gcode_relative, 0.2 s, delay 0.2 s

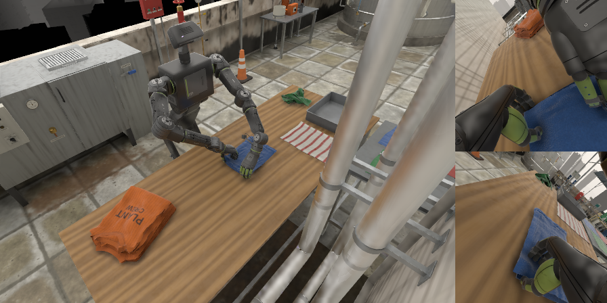R 420 -66 19, 2 0 -100, 6 100 0, 41, tips 15 21 124, 21 77 126, 4 77 125, -13 74 121, -27 76 110. L 577 -69 18, -1 0 -100, -10 100 1, 44, tips 15 -17 124, 21 -76 125, 4 -76 125, -13 -74 122, -27 -76 109. Base. Camera 1228 -813 1113, -54 49 -68, 70 71 -4

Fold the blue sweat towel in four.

T1 G91 G1 X0.0 Y0.0 Z0.0 A0.0 B0.0 C0.0 S20.1
T1 M100 (thumb) -1.0 -4.2 1.7
T1 M100 (ring) 0.0 -3.0 0.0
T1 M100 (little) -0.1 -3.4 0.0
T2 G91 G1 X-0.2 Y0.0 Z-0.3 A0.0 B0.0 C0.0 S19.4
T2 M100 (thumb) -0.4 2.2 1.0
T2 M100 (index) -0.5 1.0 -0.1
T2 M100 (middle) 0.0 1.5 0.1
T2 M100 (ring) 0.0 4.4 0.0
T2 M100 (little) 0.0 3.9 0.0
